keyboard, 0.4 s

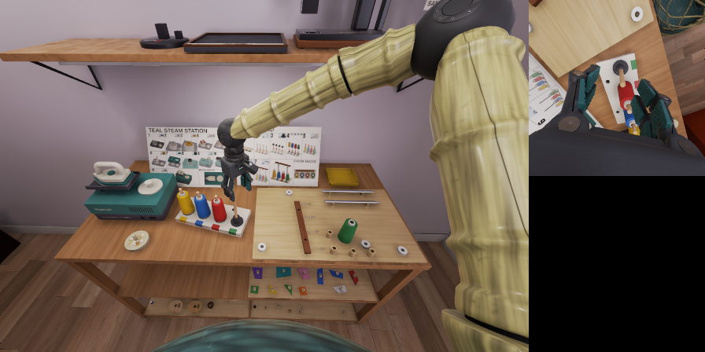R -97 526 525, -2 100 0, -72 -1 -69, 64. Base. Camera 742, 0 66 75, 100 0 0

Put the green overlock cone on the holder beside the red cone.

> d92 f11 s16
